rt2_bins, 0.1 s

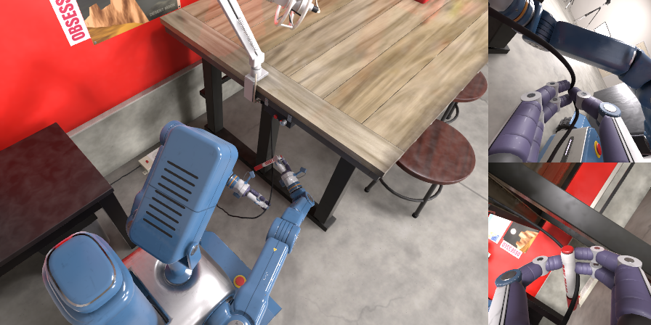R 702 168 353, 28 94 20, 58 0 -81, 11, tips 0 -16 129, 12 12 129, -12 13 130. L 489 38 347, 23 -93 -28, -50 -35 79, 0, tips 0 8 146, 12 -7 148, -12 -3 145. Camera -26 -311 1491, 43 40 -81, 71 -70 3

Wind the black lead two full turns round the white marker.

0 128 129 128 127 128 128 255 128 128 128 128 128 128 128 128 128 128 132 134 129 130 125 255 128 128 128 128 128 128 128 128 128
